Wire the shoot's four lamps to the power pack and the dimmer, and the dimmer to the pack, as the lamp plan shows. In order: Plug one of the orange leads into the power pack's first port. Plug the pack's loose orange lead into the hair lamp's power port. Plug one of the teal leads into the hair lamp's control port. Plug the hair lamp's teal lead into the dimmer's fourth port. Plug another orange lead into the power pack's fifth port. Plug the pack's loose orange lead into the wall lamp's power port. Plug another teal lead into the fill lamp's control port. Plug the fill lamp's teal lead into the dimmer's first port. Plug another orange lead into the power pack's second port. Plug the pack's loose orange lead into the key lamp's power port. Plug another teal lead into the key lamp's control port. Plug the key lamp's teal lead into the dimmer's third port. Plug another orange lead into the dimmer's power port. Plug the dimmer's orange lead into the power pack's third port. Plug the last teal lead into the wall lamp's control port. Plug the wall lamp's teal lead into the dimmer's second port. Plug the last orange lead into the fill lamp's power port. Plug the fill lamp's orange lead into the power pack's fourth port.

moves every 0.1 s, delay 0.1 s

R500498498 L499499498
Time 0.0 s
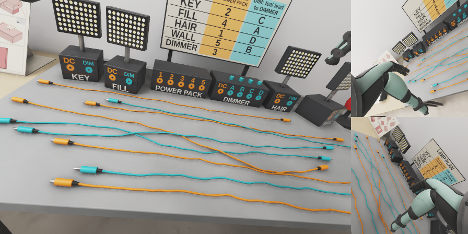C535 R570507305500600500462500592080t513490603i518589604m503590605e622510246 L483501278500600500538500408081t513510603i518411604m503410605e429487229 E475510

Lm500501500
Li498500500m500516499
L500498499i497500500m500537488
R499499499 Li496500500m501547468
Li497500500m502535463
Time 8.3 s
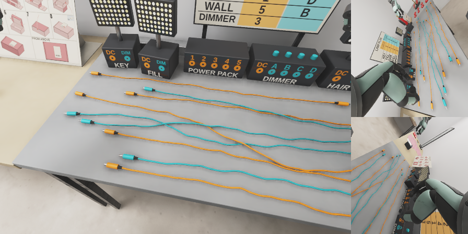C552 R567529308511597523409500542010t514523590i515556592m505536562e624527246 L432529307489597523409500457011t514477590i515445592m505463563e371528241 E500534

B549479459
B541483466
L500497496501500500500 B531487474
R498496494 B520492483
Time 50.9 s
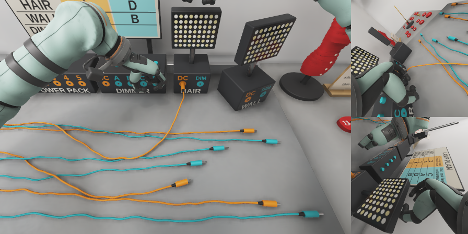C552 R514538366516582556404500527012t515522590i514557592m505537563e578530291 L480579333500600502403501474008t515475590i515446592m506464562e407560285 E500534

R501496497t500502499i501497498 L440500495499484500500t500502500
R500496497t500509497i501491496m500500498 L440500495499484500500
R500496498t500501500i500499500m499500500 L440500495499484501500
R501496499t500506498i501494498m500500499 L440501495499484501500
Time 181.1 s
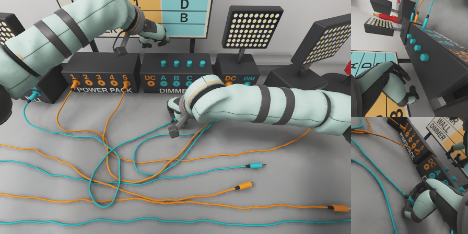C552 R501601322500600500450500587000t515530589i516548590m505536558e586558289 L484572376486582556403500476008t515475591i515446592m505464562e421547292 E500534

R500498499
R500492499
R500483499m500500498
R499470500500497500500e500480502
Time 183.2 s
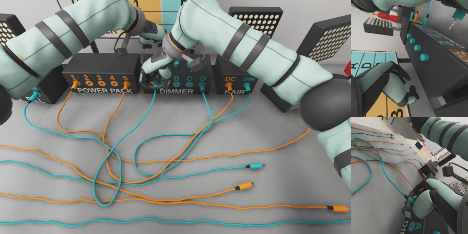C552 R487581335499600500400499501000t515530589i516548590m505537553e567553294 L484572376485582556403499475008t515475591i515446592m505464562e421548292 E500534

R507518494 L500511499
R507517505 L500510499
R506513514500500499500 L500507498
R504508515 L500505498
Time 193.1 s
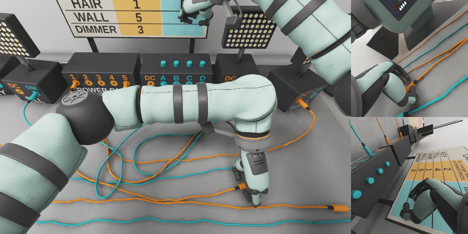C552 R514554374515582555404499528008t515525591i515554591m505537562e575543293 L537599276500600500473500596010t514477590i514444592m505464562e462557291 E500534

L499503499
hold
L499500499t500498500i500502500
Lt500496500i500504500
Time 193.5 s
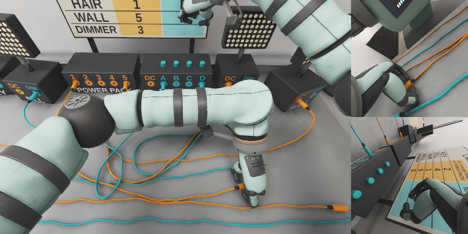C552 R514554374515582555404499528008t515525591i515554591m505537562e575543293 L537601276500600500473500596010t514477590i515445591m505464562e462558291 E500534

hold
Lt500497500i500504501
Lt500498500i500504501
Lt500498500i500504501
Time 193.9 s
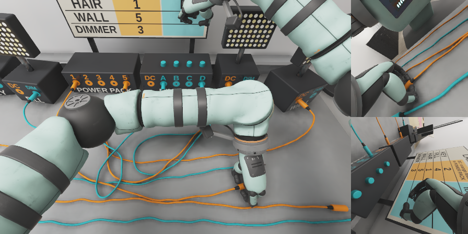C552 R514554374515582555404499528008t515525591i515554591m505537562e575543293 L537601276500600500473500596004t514473590i515449591m505464562e462558291 E500534

Lt500502500i500500501
Lt501494496i501507496m500500499
Lt502485491i503513491m500500497
Lt503480488i504517488
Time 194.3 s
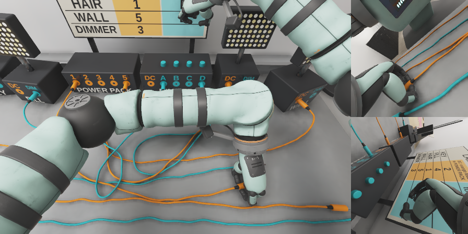C552 R514554374515582555404499528008t515525591i515554591m505537562e575543293 L537601276500600500473500596002t515472589i515452590m505464562e462558291 E500534

Lt503482490m500500497
Lt503481490i504518489m500500497
hold
Lm500500497
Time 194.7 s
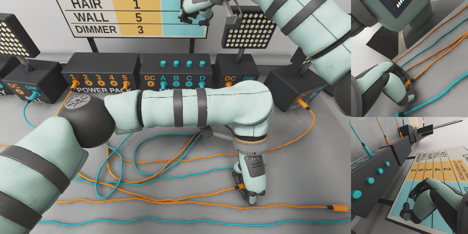C552 R514554374515582555404499528008t515525591i515554591m505537562e575543293 L537601276500600500473500596000t515470589i516453590m506464558e462559291 E500534

Lt503481489i504518488
L499498499
L499493499m500500498
L499484500
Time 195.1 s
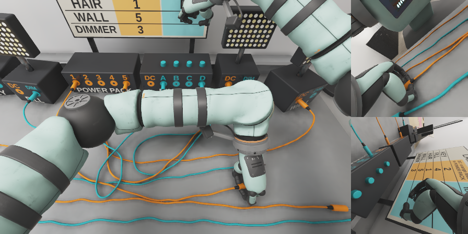C552 R514554374515582555404499528008t515525591i515554591m505537562e575543293 L537601276500600500473500596000t514470589i516452591m506464555e462558291 E500534

R499498498 L497470502500499500500
L494461506501495501500i504518487m500499499
L483465520502486503500e480471507
L472474535504478505500
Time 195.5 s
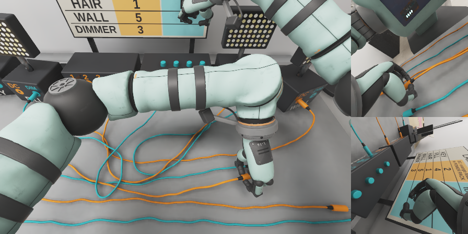C552 R514554374515582555404499528008t515525591i515554591m505537562e574543293 L535588278498600501467498595000t514470589i516452591m506463554e460551293 E500534

L466484544505473507500
L463492547505470507500
L463495547505470507500
L463496547506470508500
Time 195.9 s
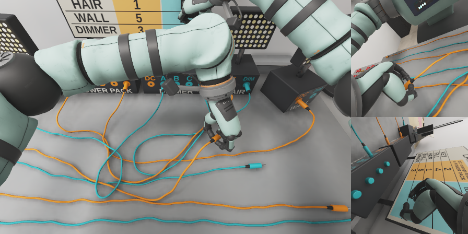C552 R514554374516582555404499528008t515525591i515554591m505537562e575543293 L520582299487599505432487572000t514470589i516452591m506463553e444541295 E500534

L463496547506470508500
L463496547506470507500
L464496546506471507500
L466495544506472507500
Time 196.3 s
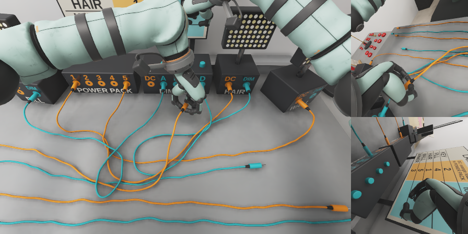C552 R514554374516582555404499528008t515525591i515554591m505537562e575543293 L503581320474596504409474533000t514470589i516452591m506463553e431536294 E500534

L473496534505478506500
L482497523504485504500
L491498511502492502500e502496500
L497498502
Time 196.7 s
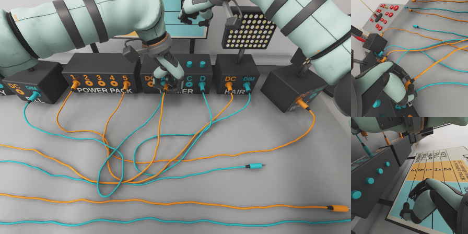C552 R514554374516582555404499528008t515525591i515554591m505537562e575543293 L492580334466594500406466503000t514470589i516452591m506463553e427533293 E500534

hold
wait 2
Li504518486m500499499
L501499499
L502499498
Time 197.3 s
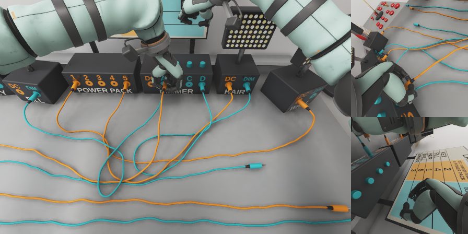C552 R514554374516582555404499528008t515525591i515554591m505537562e575543293 L492580334466594500406466502000t514470589i516452591m506462553e427531293 E500534

hold
hold
hold
B500503500
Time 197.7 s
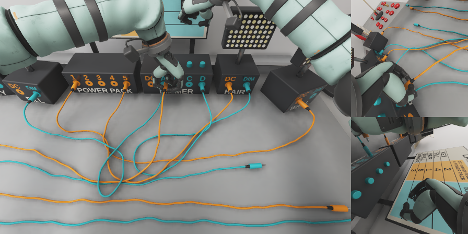C552 R514554374516582555404499528008t515525591i515554591m505537562e575543293 L492580334466594500406466502001t514470589i516452591m506462552e427531293 E500534

B500513500
L498498499 B499526499
B498539498
B498549499
